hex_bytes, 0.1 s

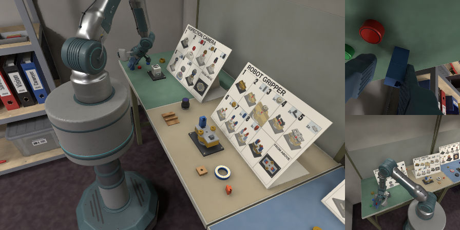R -269 673 1321, -53 79 32, -51 1 -86, 35. Base. Camera 706, 0 63 77, 100 0 0

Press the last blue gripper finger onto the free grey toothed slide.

800800800800800800E63800800800
